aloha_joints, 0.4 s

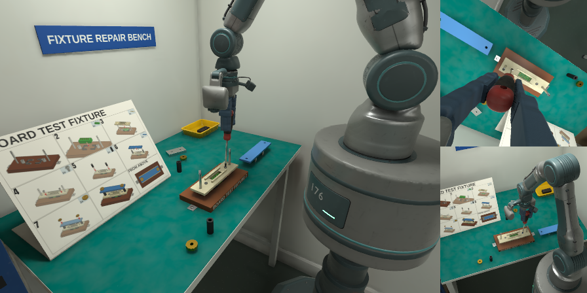R joints 43 21 127 0 32 -6, 335 -283 202, 0 0 -100, 61 80 0, 30. Torso joints 258. Base. Camera 589 408 483, -29 -85 -43, -95 32 0
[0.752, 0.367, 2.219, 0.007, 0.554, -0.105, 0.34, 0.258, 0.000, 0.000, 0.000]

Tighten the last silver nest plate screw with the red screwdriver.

[0.762, 0.379, 2.205, 0.017, 0.554, 0.777, 0.24, 0.257, 0.000, 0.000, 0.000]
